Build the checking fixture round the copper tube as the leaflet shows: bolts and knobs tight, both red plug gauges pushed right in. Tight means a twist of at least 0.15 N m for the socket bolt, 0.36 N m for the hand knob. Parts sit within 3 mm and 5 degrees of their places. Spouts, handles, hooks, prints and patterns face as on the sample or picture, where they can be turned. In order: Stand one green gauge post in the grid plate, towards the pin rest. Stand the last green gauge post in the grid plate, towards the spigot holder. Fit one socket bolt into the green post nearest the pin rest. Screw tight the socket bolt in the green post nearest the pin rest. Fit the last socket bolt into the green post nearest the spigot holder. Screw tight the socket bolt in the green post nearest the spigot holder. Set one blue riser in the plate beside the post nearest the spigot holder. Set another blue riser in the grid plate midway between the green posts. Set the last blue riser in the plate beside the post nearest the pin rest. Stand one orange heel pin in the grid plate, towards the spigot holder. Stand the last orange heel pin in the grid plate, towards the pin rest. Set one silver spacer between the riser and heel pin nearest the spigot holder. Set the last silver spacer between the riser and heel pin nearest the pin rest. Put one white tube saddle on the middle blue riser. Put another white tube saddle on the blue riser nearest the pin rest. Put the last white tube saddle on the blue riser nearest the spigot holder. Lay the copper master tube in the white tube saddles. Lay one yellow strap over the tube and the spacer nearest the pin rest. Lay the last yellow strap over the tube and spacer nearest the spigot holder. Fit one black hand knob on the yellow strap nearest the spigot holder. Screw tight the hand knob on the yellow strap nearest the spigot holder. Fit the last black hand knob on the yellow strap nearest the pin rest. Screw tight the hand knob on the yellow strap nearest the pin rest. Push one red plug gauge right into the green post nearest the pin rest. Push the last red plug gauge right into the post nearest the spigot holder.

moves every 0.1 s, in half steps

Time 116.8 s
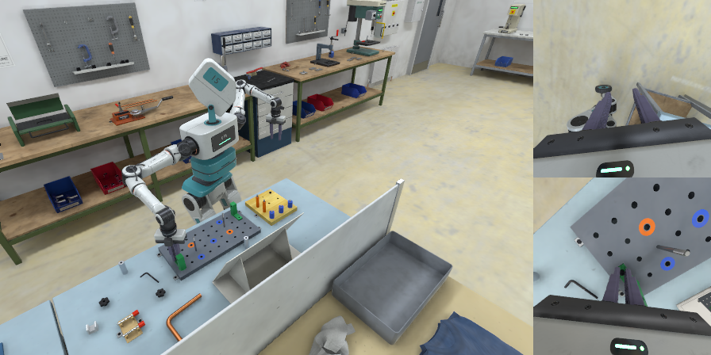C534 R388777492500600500599500484012e338693545 L512743735500600500591500458050e453663779

R502500499500614500500
R502500499500616500500
R502500499500616500500
R502500499500614500500
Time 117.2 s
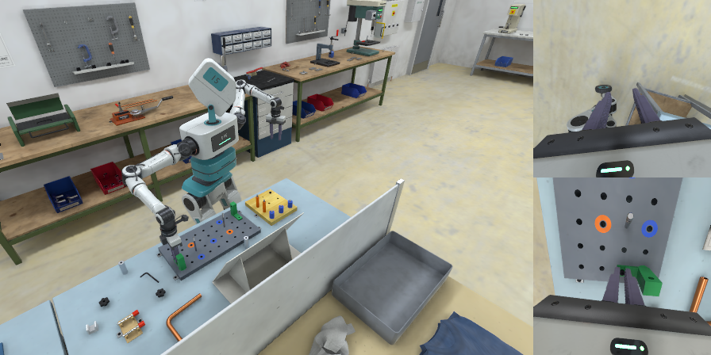C534 R388777492500600500551500414012e338693545 L512743735500600500591500458050e453663779

R502500499500614500500
R502500499500616500500
R502500499499616498500e498506501 Le500500500
R502500499499614498500
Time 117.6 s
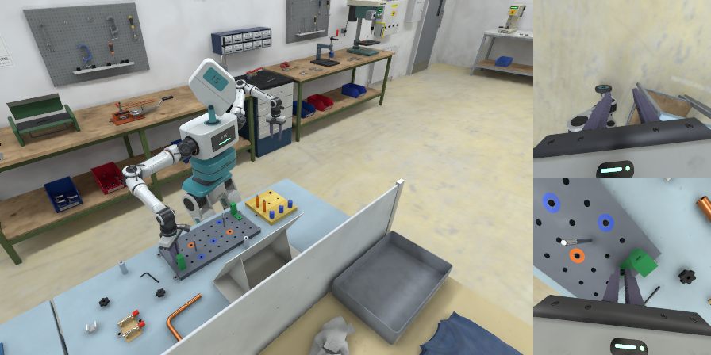C534 R388777492500600500467500405012e338693545 L512743735500600500591500458050e453663779

R502500499500614500500
R502500499500614500500
R502500499500614500500
R502500499498616501500
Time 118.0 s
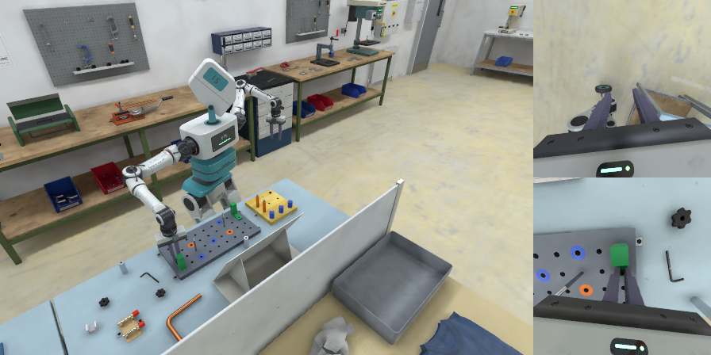C534 R388777492500600500407500463012e338694545 L512743735500600500591500458050e453663779

R502500499498616501500
R501500498500614500500
R501500498499614498500
R501500498498616499500
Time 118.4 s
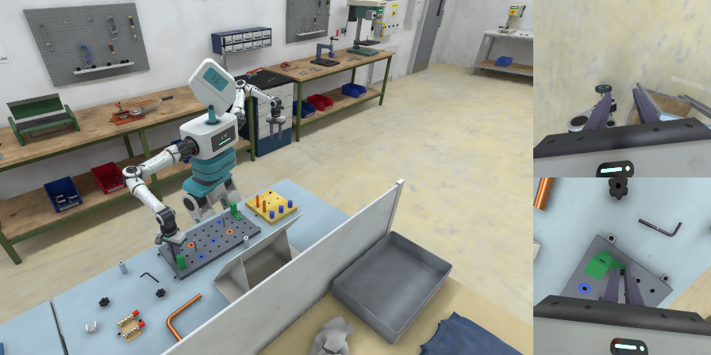C534 R389777492500600500412500548012e338693545 L512743735500600500591500458050e453663779

R502500499500616500500
R502500499500614500500
R500500500500614500500
R500500500500616500500
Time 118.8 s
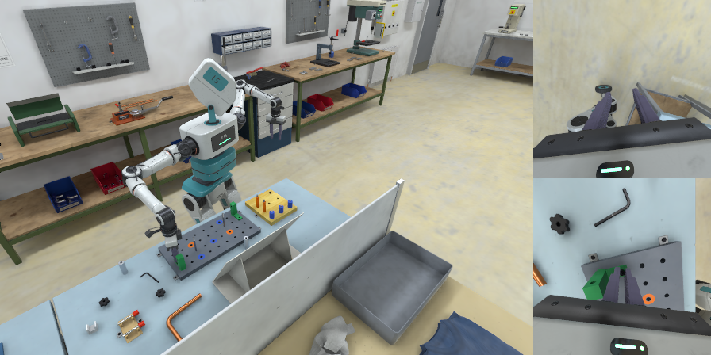C534 R389777492500600500480500598012e338693545 L512743735500600500591500458050e453663779

R500500500500608500500
R500500500500566500500
R500500500500522500500
hold
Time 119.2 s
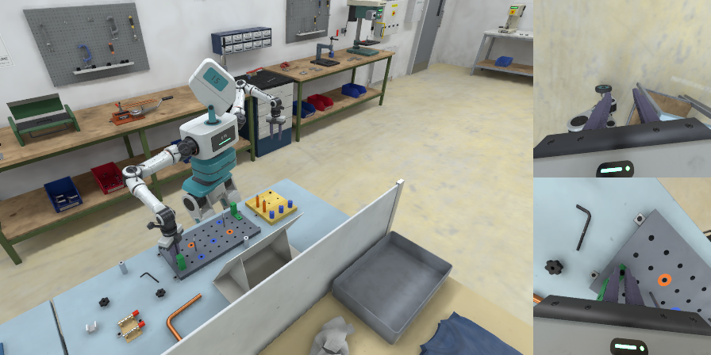C534 R389777492500600500531500595012e338693545 L512743735500600500591500458050e453663779

hold
R500500500500500500510
R500500500500500500508
hold
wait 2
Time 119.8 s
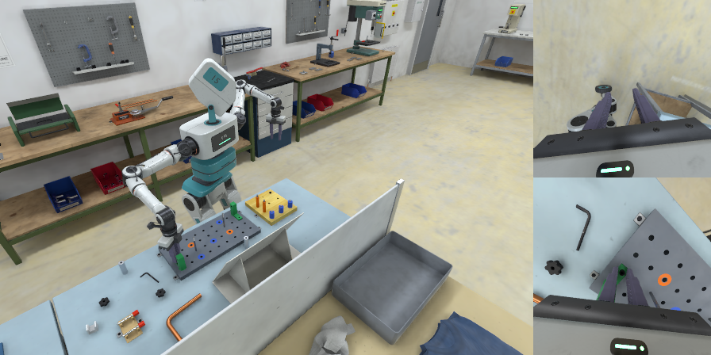C534 R389777492500600500531500595020e338693545 L512743735500600500591500458050e453663779

hold
R500500500500474500500
R500500500500428500500
R500498500500396500500
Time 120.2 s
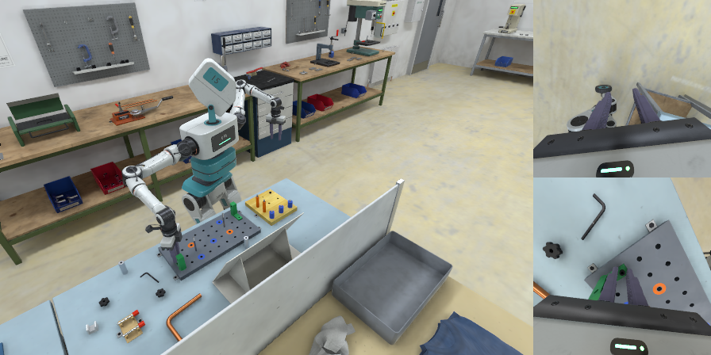C534 R389777492500600500506500600020e338693545 L512743735500600500591500458050e453663779

R500498500500388500500
R500498500500386500500
R500500500500384500500
R500500500500384500500
